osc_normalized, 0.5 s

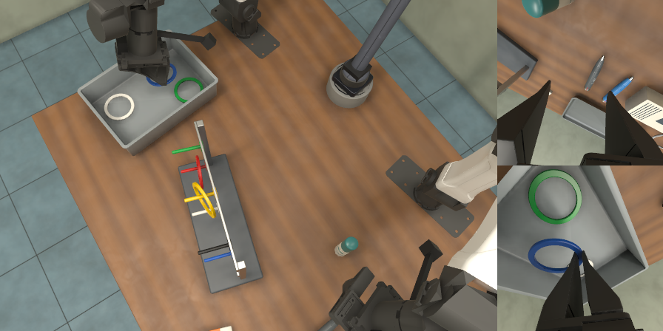R 329 -269 79, 32 8 -94, 42 88 22, 7. L 359 329 128, 29 -26 -92, 1 96 -27, 75. Camera 518 208 845, -24 -25 -94, -74 67 1

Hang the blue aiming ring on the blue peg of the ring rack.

[0.361, 0.315, 0.297, 0.457, -0.087, 0.247, 1.00, 0.000, 0.000, 0.000, 0.000, 0.000, 0.000, -1.00]
